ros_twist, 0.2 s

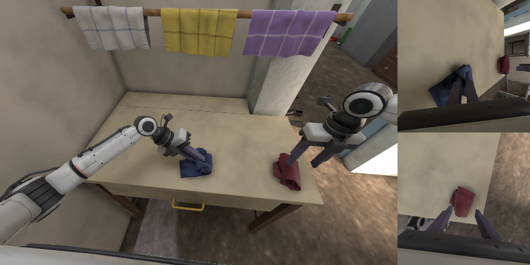R 443 -320 888, 0 1 -100, 0 -100 -1, 71. L 468 34 808, 4 -67 -74, 4 -74 68, 11. Base. Head 6 49. Camera 148 8 1340, 66 7 -75, 10 -100 0

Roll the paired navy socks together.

right_twist: {linear: {x: 0.000, y: 0.000, z: 0.000}, angular: {x: 0.00, y: 0.00, z: 0.00}}
right_gripper: {position: 0.071}
left_twist: {linear: {x: -0.010, y: 0.000, z: 0.008}, angular: {x: 0.02, y: 0.00, z: 0.13}}
left_gripper: {position: 0.006}
cmd_vel: {linear: {x: 0.000, y: 0.000}, angular: {z: 0.00}}
head: {pan: 0.00, tilt: 0.00}
